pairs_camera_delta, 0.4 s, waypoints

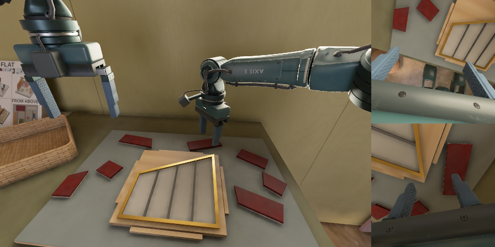R 76 40 519, 0 86 51, -47 -45 76, 62. L -202 -25 315, 0 85 52, 100 -1 1, 110. Base. Camera 398, 0 -85 -52

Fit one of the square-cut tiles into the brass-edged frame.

R: position x=-8 y=+9 z=+63 rotation rx=+0.4 ry=+12.4 rz=+7.9 | L: position x=+0 y=+0 z=+0 rotation rx=+0.0 ry=+0.0 rz=+0.0 | base forward=+0 left=+0 turn_left=+0.0
